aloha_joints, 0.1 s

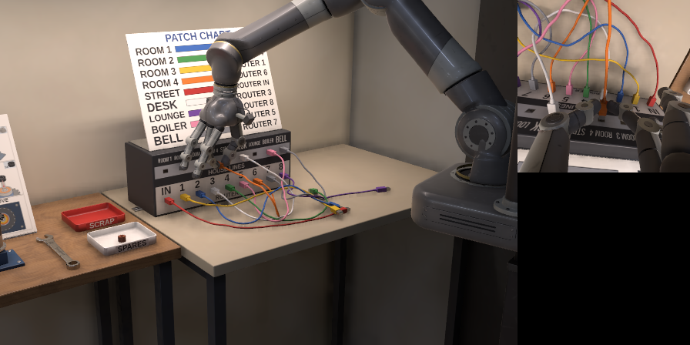R joints 2 38 25 84 -40 66 -69, 694 151 133, 12 -3 -99, 17 99 0, 8, tips 0 -17 175, 30 99 175, 0 14 178, -30 94 176. Torso joints 773. Base. Camera -402 1374 604, 59 -75 -29, -78 -62 0
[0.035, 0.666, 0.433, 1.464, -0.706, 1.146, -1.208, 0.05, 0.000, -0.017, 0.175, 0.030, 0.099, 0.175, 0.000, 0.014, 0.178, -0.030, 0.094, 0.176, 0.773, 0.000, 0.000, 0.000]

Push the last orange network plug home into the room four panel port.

[0.038, 0.675, 0.435, 1.447, -0.704, 1.160, -1.223, 0.00, 0.000, 0.008, 0.163, 0.030, 0.099, 0.175, 0.000, -0.024, 0.155, -0.030, 0.094, 0.176, 0.773, 0.000, 0.000, 0.000]
